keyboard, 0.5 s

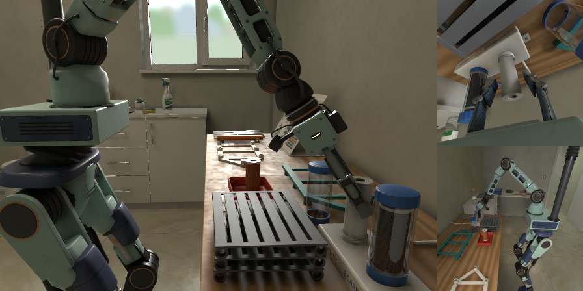R 263 228 531, 55 82 -15, 26 0 97, 70. Base. Camera 354, 0 23 97, 100 1 0

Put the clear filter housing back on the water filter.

> a24 r70 w20 k4 q8 j4 z6
